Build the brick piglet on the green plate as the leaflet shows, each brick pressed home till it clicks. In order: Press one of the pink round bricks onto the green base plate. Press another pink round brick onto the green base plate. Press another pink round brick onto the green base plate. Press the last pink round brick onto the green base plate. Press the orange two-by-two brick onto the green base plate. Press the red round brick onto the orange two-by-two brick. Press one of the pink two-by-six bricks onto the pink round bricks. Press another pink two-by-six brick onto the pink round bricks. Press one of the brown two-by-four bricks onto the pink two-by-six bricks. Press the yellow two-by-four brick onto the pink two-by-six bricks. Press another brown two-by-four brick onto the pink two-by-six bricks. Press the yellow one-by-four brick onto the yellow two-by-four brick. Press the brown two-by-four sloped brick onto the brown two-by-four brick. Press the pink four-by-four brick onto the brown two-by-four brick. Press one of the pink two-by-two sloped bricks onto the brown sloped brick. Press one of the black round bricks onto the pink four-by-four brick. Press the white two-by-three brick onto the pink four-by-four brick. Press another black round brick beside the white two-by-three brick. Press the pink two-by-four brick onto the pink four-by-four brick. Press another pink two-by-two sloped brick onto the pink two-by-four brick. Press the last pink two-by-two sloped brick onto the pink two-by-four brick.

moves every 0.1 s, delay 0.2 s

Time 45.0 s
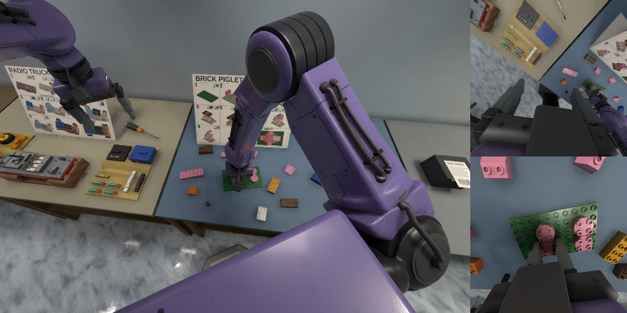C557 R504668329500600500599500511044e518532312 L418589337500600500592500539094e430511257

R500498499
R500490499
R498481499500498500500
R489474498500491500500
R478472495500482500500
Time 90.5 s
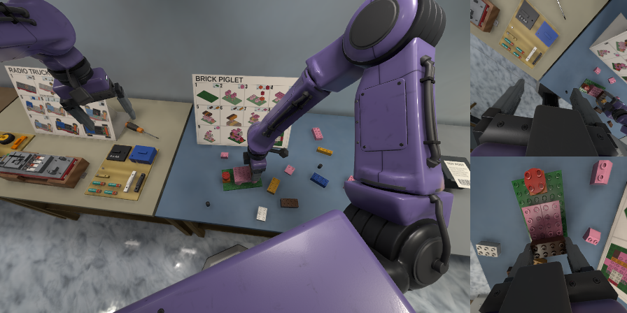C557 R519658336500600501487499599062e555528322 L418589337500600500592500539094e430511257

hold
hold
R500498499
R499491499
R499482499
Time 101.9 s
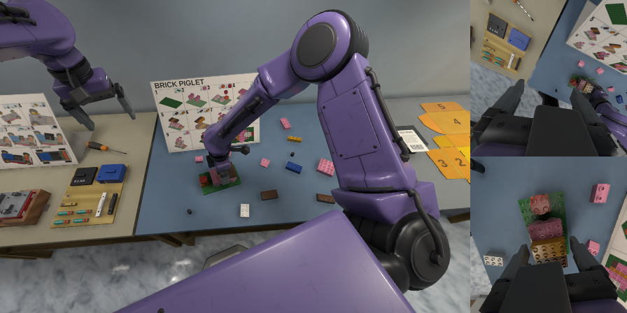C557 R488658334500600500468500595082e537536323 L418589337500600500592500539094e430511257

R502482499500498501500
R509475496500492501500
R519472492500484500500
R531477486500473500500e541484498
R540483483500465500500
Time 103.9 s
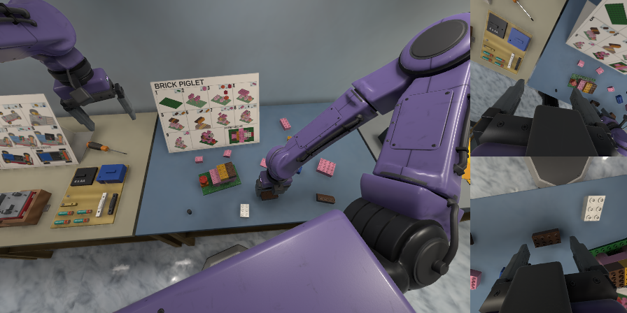C557 R534661314500600500401500484082e582537321 L418589337500600500592500539094e429512257

hold
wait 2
R500512500
R500522500
R500526500
R500522500
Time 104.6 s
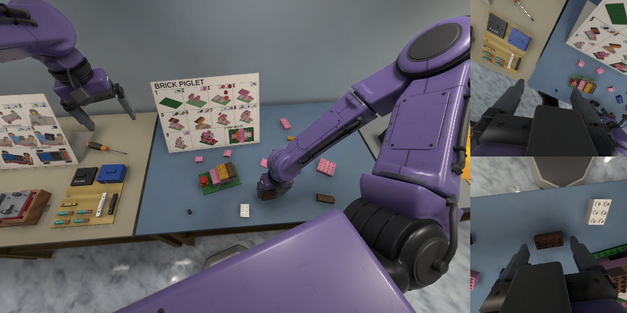C557 R534663314500600500401500483082e581540323 L418589337500600500592500539094e430512257

hold
R500507499
hold
hold
hold
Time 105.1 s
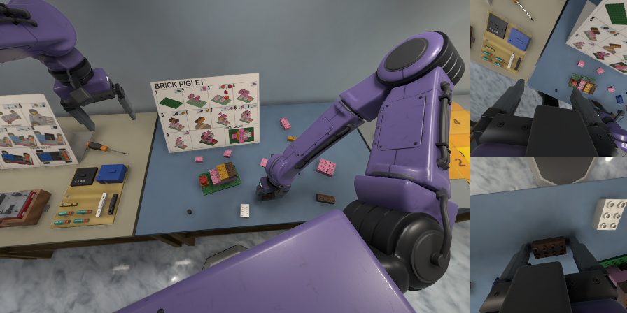C557 R534669314500600500401500483082e579545326 L418589337500600500592500539094e430512257

R500500500500500500460
R500500500500500500460
R500500500500500500460
R500499500500500500490
R500498500500500500490
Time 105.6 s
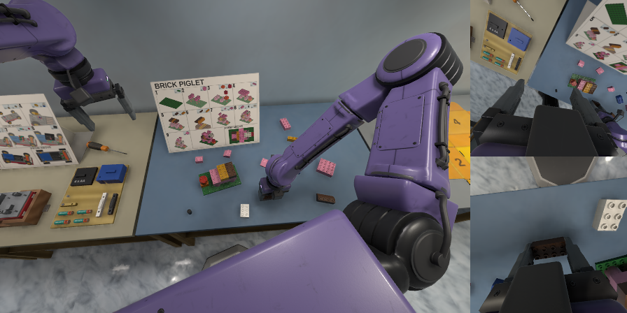C557 R534669314500600500401500483062e580545326 L418589337500600500592500539094e430512257

R500491500500500499490e503493496
R499482500500501499500
R495469501500504500500
R488459503500509500500
R477456507500517500500
R466457510500525500500
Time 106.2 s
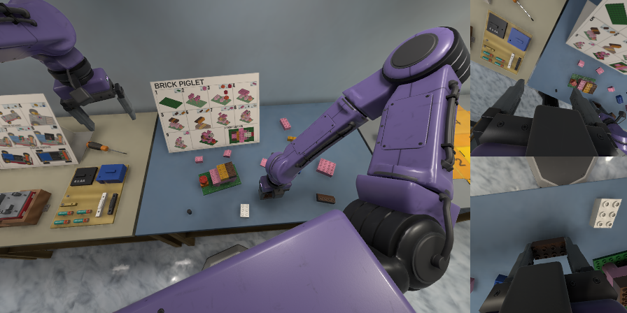C557 R533664314500600500401500485062e581538322 L418589337500600500592500539094e430511257

R458461513499531500500
R453466515499534500500e471479496
R450473515499536500500e465485500
R449481515500537500500e459490503
R448489515500538501500
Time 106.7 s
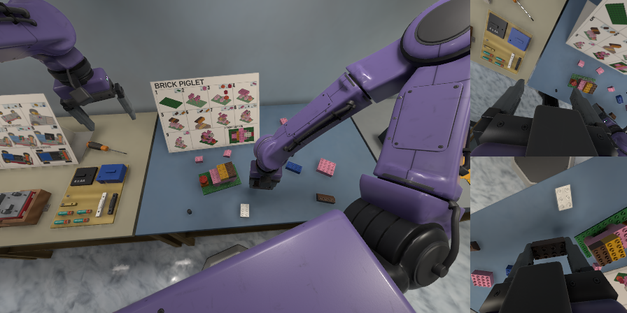C557 R521649319500600500402500519062e572528319 L418589337500600500592500539094e430511257

R447495515500539501500
R446499516500539501500
R446502515500539501500
R446504515500538501500
R447507515500538501500
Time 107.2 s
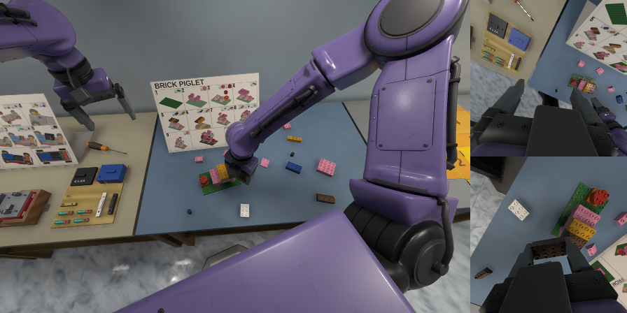C557 R501645325501600500423501564062e553526321 L418589337500600500592500539094e430511257

R452509514500534501500
R459511512500530500500
R470512509500522500500
R479512506500515500500
hold
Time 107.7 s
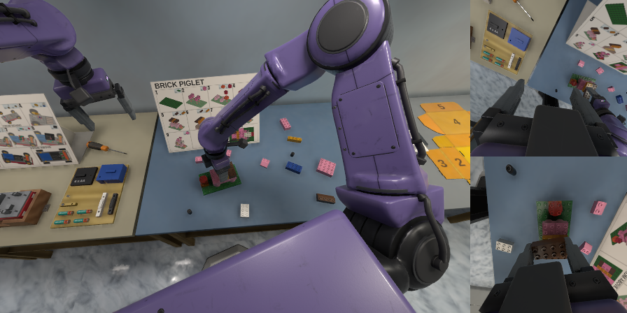C557 R483648330500600500459501591062e536530320 L418589337500600500592500539094e430511257

hold
hold
hold
R500500500
hold
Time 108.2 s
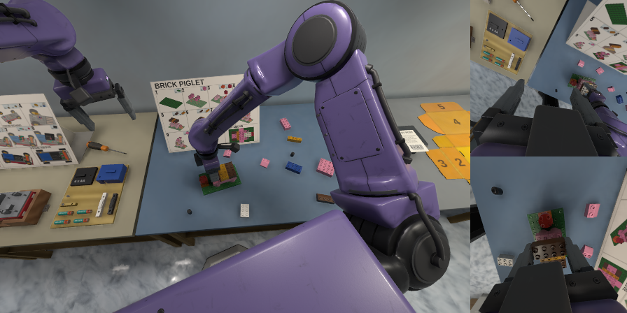C557 R479651331500600500468500595062e533532320 L418589337500600500592500539094e430511257

R500501500
R500507500e500505503
R500512500e497509504
R502516501e496510505
R503516501e496509504
R503513501e496507503
R502512500e496507502
R501514500e495508502
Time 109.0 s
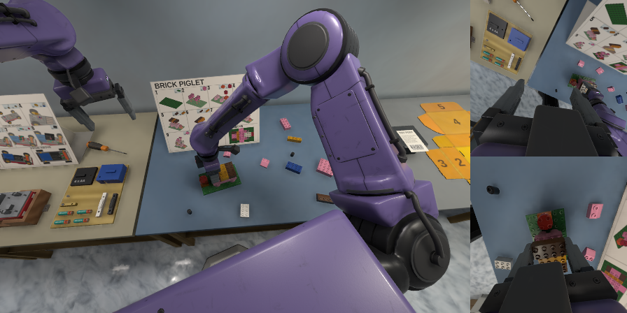C557 R479655331500600499468501595062e532536322 L418589337500600500592500539094e430512257

R500516500e493510502
R500516500e493510502
R500517500e494510502
R500515500e497509503
R501514500
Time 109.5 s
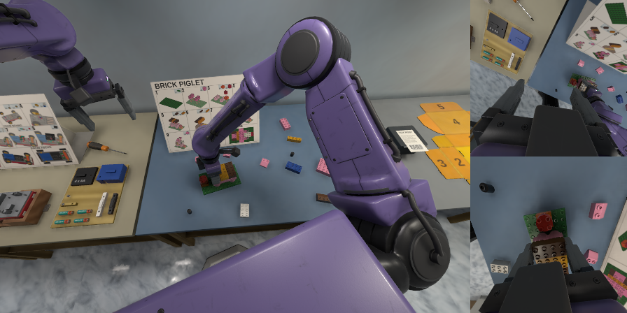C557 R479658332500600500468500595062e530538323 L418589337500600500592500539094e429512258

R501508500
R501502500
R501501500
hold
R501501500500500500500
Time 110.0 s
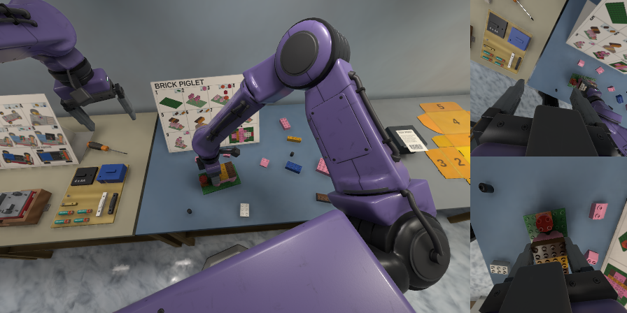C557 R480658332500600500468500595062e530537322 L418589337500600500592500539094e430512257

hold
hold
hold
R500501500500500500511
hold
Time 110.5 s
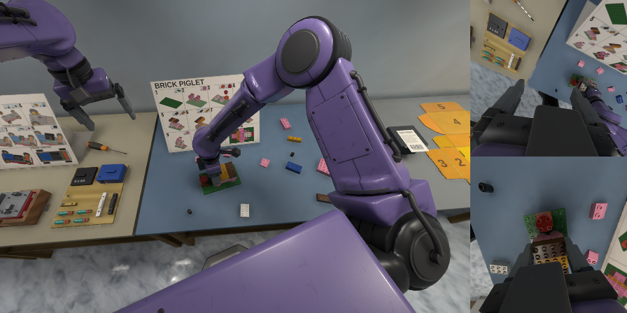C557 R480658332500600500468500595062e531537322 L418589337500600500592500539094e430511257

hold
hold
R500498499
R500491500
R502482501500501500500
R513475508500503500500
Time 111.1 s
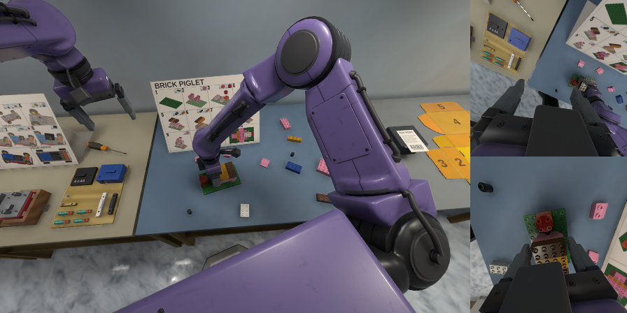C557 R480658331500600500468500595073e531537322 L418589337500600500592500539094e430511257

R527472515500505500500
R545476525499507500500
R559482533499509500500
R568490538499511500500e559493505
R572495540500512500500e559497504
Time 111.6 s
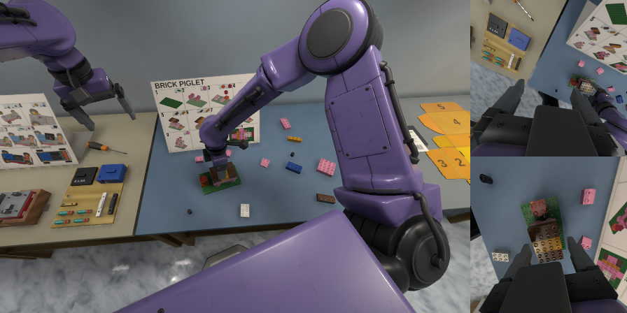C557 R490649338500600500474500597073e542530322 L418589337500600500592500539094e430512257

R573500541500512500500e557503503
R573504540500512499500e554507502
R573508541500512499500
R573510540500512499500
R573512541500511499500
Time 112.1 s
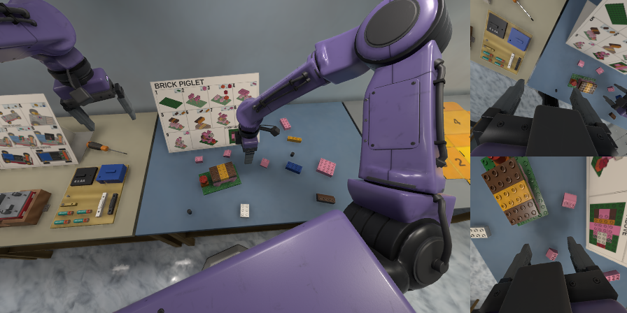C557 R517649353499600500489500599073e564531323 L418589337500600500592500539094e430511257

R573513541500511500500
R573514541500511500500
R573515540500512499500e538525498
R572516540501512499500
R571518539501512499500
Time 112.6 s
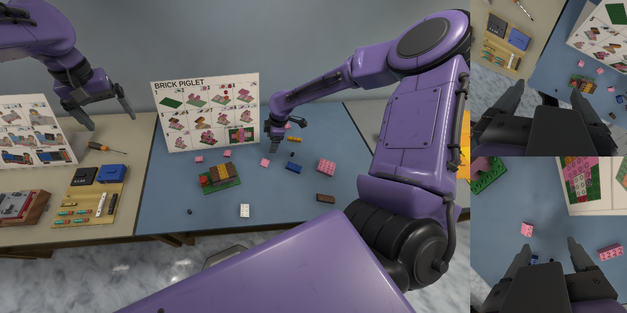C557 R544653368499600499504501600073e580538323 L418589337500600500592500539094e430511257

R564518536501511499500
R556518531500509499500
R542517523500507500500
R529514516
R516510509501503500500
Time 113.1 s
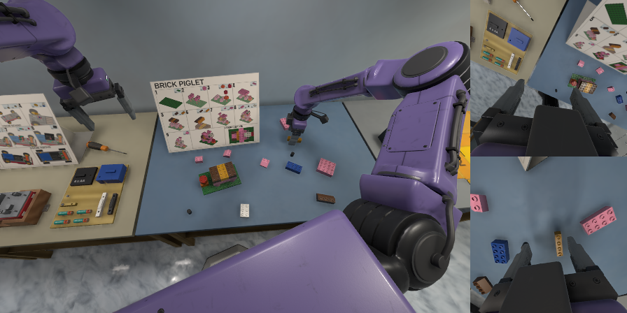C557 R567660381500600499517501599073e588549323 L418589337500600500592500539094e430511257

hold
hold
hold
hold
hold
hold
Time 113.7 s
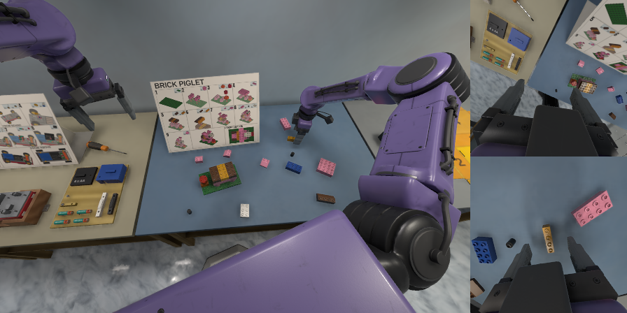C557 R571662384500600500520500598073e589551324 L418589337500600500592500539094e430511257

R499499500
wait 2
R498501501500500500461
R497504501
R498511501
R498517501
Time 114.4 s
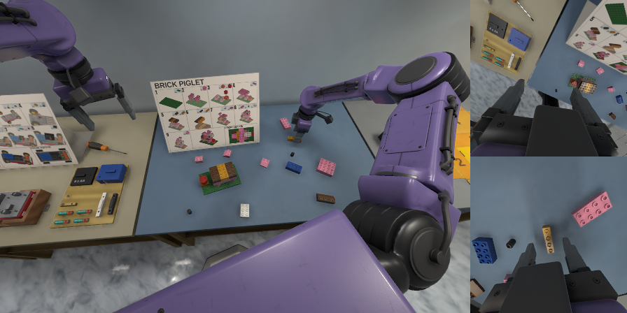C557 R570663384500600500520500598034e588551324 L418589337500600500592500539094e430511257

R499519500
R500517500
R500511500
hold
hold
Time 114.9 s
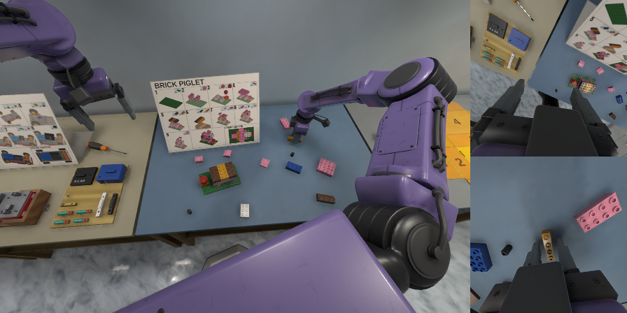C557 R570669384500600500520500598034e587555326 L418589337500600500592500539094e430511257

hold
R500500500
hold
hold
hold
R500500500500500500466
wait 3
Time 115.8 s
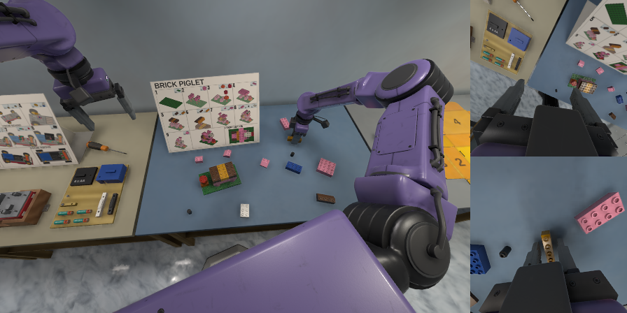C557 R570669384500600500520500598014e586556326 L418589337500600500592500539094e430511257

R500495499
R500486499
R496475497500498500500
R490465493500493500500e510478489
R479463487500485500500
R467467480500475500500
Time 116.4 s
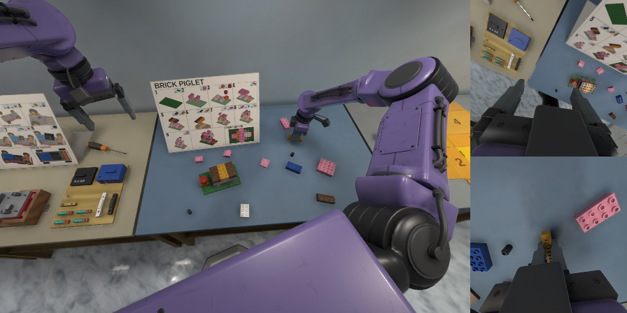C557 R569665384500600500519500598014e588552324 L418589337500600500592500539094e430511257

R457474474500468500500
R452479470499464499500
R449483469499462500500
R449485468499461500500e493487498
R448487468500461500500e492490500
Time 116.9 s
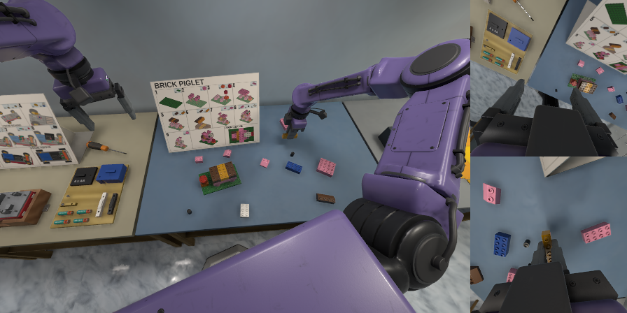C557 R556654376500600500485500599014e588543321 L418589337500600500592500539094e430511257

R448487468500461500500
R448488468500461500500
R448489468500461500500
R448490467500461500500
R448491467500461500500
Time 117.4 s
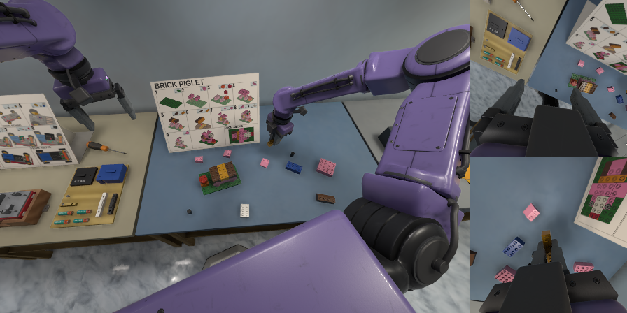C557 R537649364500600500439500579014e584539322 L418589337500600500592500539094e430511257

R448492467500461500500e479498507
R448493468499461501500
R447495468499461501500
R448498468499461501500
R447502467500461500500
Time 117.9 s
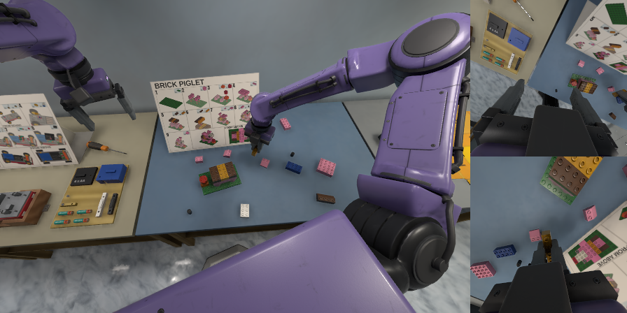C557 R518646352501600500408500539014e575538324 L418589337500600500592500539094e430511257

R448504467500461500500
R450506469500463501500
R456508473500467501500e468512509
R464509478500473501500
R474510483500481501500
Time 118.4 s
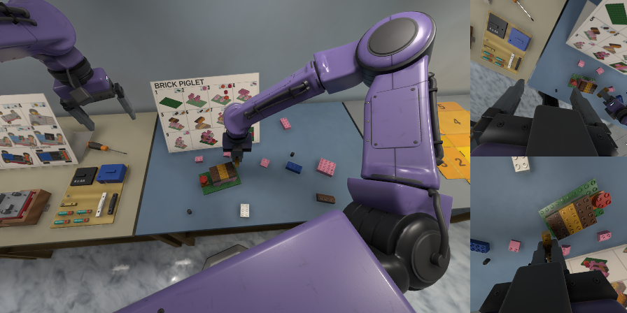C557 R499647340501600500400501490014e561539328 L418589337500600500592500539094e430511257

R484508489500488501500
R491505494
R496502498500497500500
hold
R500500500
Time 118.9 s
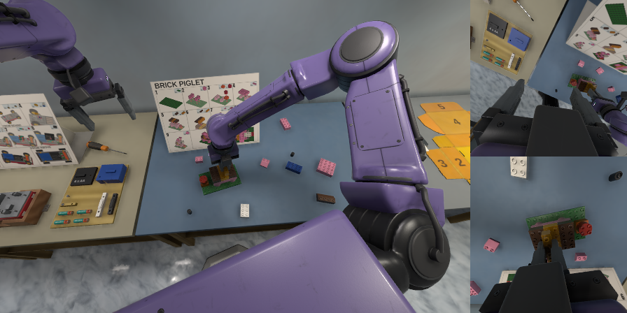C557 R490650335500600500405500469014e556542329 L418589337500600500592500539094e430511257

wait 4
R501500500
hold
hold
R501502500
R501505499
R501507499
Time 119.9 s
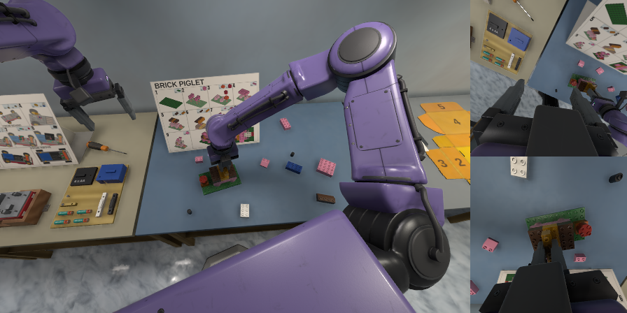C557 R490650335500600500405500468014e555542329 L418589337500600500592500539094e430511257

R500509499
R500511500
R500513500
R501514500
R501514500
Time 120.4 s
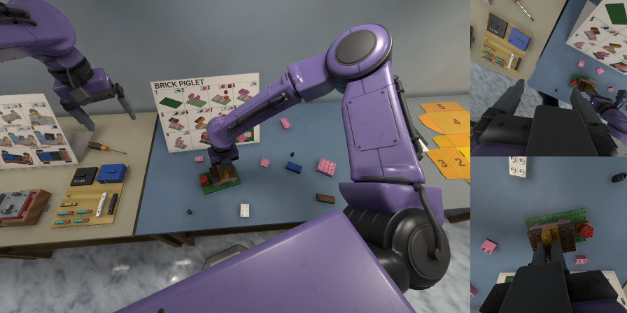C557 R490652335500600500405500468014e554544330 L418589337500600500592500539094e430512257

hold
R501511500
R501507500
R501502500
hold
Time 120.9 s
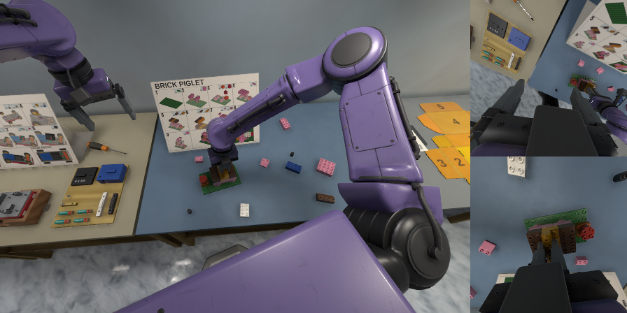C557 R490653335500600500405500468014e554544331 L418589337500600500592500539094e429512258

R501501500
hold
hold
hold
R500501500500500500540
R500501500500500500540
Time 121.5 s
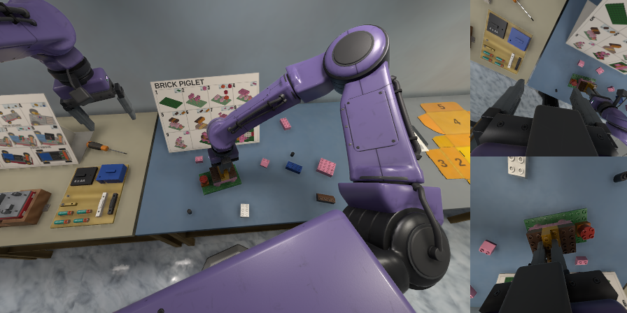C557 R490653335500600500405500468014e554544330 L418589337500600500592500539094e430511257

R500501500500500500540
R500500500500500500529
hold
hold
R500495500
